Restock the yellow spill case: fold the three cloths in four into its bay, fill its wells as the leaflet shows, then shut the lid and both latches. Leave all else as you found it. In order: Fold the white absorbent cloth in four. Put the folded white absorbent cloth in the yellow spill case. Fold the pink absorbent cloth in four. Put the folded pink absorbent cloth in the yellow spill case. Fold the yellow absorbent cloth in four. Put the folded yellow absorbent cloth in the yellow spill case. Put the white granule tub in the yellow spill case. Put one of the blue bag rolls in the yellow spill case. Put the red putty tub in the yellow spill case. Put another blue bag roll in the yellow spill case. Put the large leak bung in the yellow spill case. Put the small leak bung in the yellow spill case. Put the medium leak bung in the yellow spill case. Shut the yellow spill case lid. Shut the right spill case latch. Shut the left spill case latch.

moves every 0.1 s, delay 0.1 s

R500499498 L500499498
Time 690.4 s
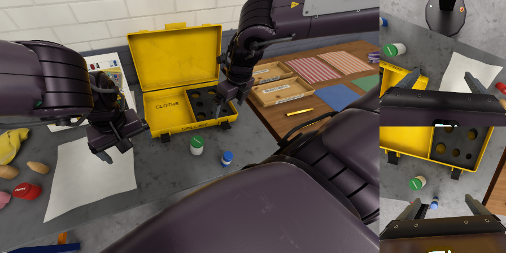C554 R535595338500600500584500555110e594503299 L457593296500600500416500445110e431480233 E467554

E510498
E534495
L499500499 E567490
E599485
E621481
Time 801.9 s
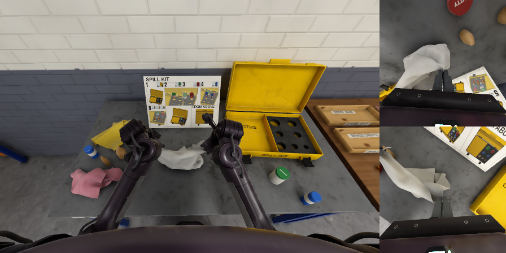C552 R519635333479592533577495564003e554621238 L466638334520592532422495562002e438620244 E500552

R504478520506511505500 L498475518506489495500e509498510
R504478519506511505500 L498474517506489495500e509498511
R504477518506510505500 L498473516506490495500
R504477518506510505500 L498472516506490494500
R503476517506510506500 L498473516505489494500
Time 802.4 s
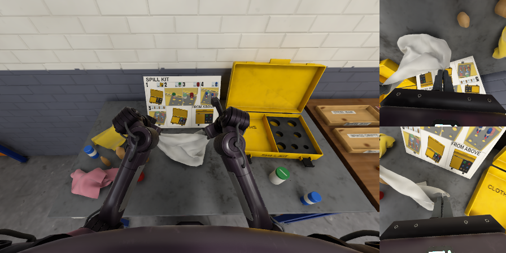C552 R521623344478586547589497546003e552620245 L465624344521586546411498545002e440619250 E500552

R502475516506511506500 L499473515505489495500
R501474515506511506500 L499473514506490494500e506497512
R501473514506510507500 L499473514507490493500e514498509
R502472513506511508500 L499472514507489492500e512497511
R502471513507511508500 L499471513507489492500e508495513
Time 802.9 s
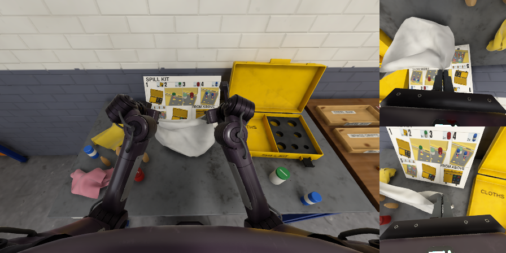C552 R522608353478577560596506527003e552618253 L464609353521577560404506526002e442617257 E500552

R502471513507511508500 L499470512507489492500e507494514
R501470513507511508500 L499469512507489493500e508494512
R501470512507510507500 L498469512506489493500e507495511
R502469511506510507500 L498469511507489492500e505494514
R502468510506511508500 L499469510507490492500e501493517
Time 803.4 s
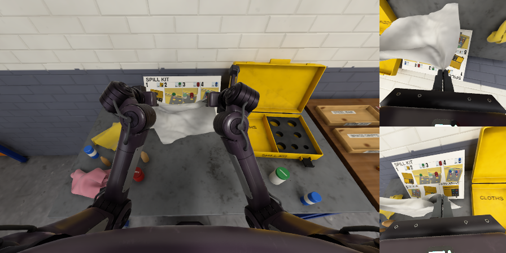C552 R523592361481566573598518509003e555615262 L463592360517566573402518507002e444614264 E500552

R501470509506510508500 L500470510506490493500e498491517
R500481505504506505500 L499481505504494496500e499494511
L499492500e504498503
hold
R500499498
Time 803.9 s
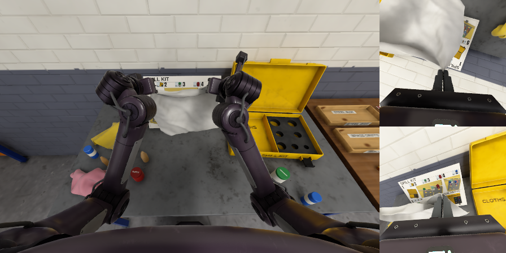C552 R523584363484560578597525501003e558612268 L462584363515560578403525499002e442611268 E500552

hold
hold
hold
hold
hold
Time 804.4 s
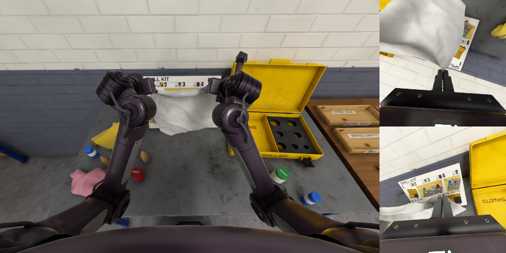C552 R523584364484560578597525501003e558612267 L462584363515560578403525499002e442611268 E500552

hold
hold
hold
hold
hold
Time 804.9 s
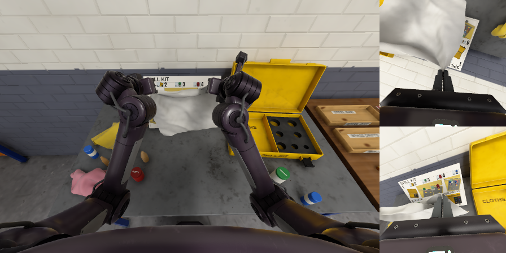C552 R523584364484560578597525501003e558612267 L462584363515560578403525499002e442611268 E500552

hold
hold
hold
hold
hold
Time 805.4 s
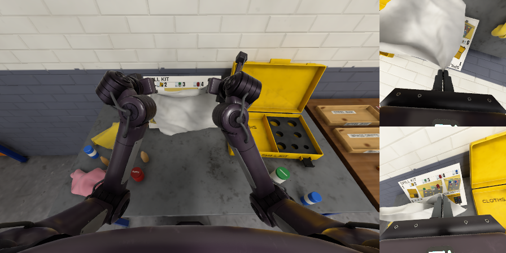C552 R523584364484560578597525501003e558612267 L462584363515560578403525499002e442611268 E500552

hold
hold
hold
hold
hold
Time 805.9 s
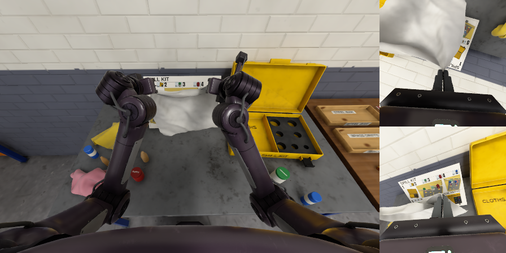C552 R523584364484560578597525501003e558612267 L462584363515560578403525499002e442611268 E500552

hold
hold
hold
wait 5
Le507503495
Le509505491
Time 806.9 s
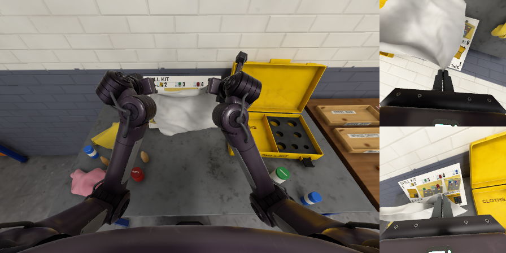C552 R523584364484560578597525501003e558612267 L462584363515561578403525499002e442612268 E500552

Le510505491
R500500498500500499500 L501500498500500501500e510504491
R501506499499498495500 L500507498499502504500
R502512499499497492500 L499512499499503507500
R502515499499496491500 L498515499499504509500
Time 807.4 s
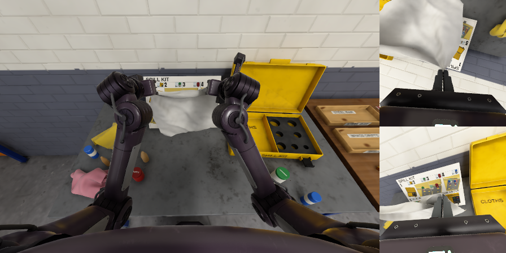C552 R524587364486562577598518503003e560612267 L462587363513562577402519501002e444614263 E500552

R502514499499496491500 L498514499499504509500
R501513498499496491500 L499514498499503509500
R501514496498496492500 L499514497498503509500
R501515493497497494500 L499515493496504507500
R500516488496497495500 L500515488495504504500
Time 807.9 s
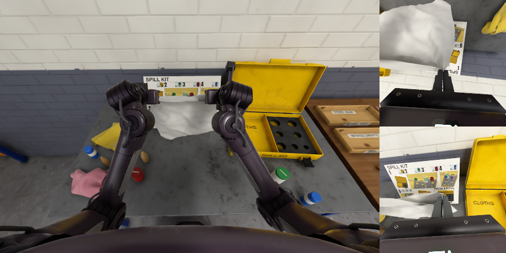C552 R524596362490566574599503510003e564613264 L461596362508567574400503508002e439615260 E500552

R500515482495496496500 L501515481495504504500
R501515476494496496500 L501515476495504504500
R501516472495496496500 L500516472495503504500
R500516470495496496500 L500516470495503503500
R500516471494497496500e520499492 L499517471494504503500
